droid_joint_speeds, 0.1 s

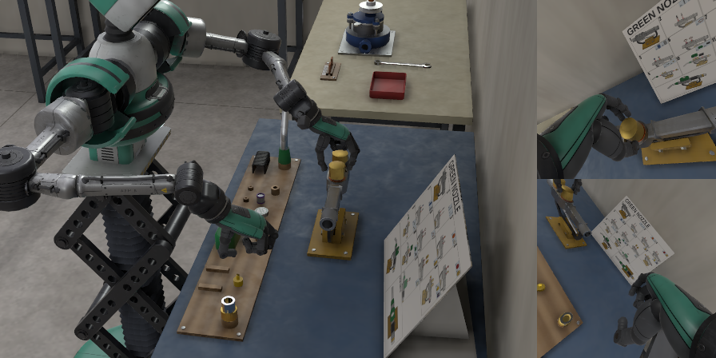R joints 94 101 -93 114 98 -53 -15, 412 -409 1044, 0 -1 -100, 90 43 0, 27, tips 16 17 107, 16 76 107, 6 44 74, -10 40 66, -21 39 60. L joints 73 32 -80 104 34 -90 87, 525 62 987, 5 -2 -100, -95 -30 -4, 46, tips 15 -16 124, 23 -78 126, 6 -77 126, -10 -40 66, -21 -40 59. Torso joints 327. Base. Camera 731 -1568 1969, -19 83 -53, 98 21 -3

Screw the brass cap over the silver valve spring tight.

[0.00, 0.00, -0.01, 0.01, -0.01, 0.01, 0.01, 0.71, 0.000, 0.000, 0.000, 0.000, 0.000, 0.000, 0.000, 0.000, 0.000, 0.000, 0.000, 0.000, 0.000, 0.000, 0.000, 0.11, -0.03, -0.11, -0.06, 0.10, -0.03, 0.15, 0.52, 0.000, 0.000, 0.000, 0.000, 0.000, 0.000, 0.000, 0.000, 0.000, 0.000, 0.000, 0.000, 0.000, 0.000, 0.000, 0.004, 0.000, 0.000, 0.00]
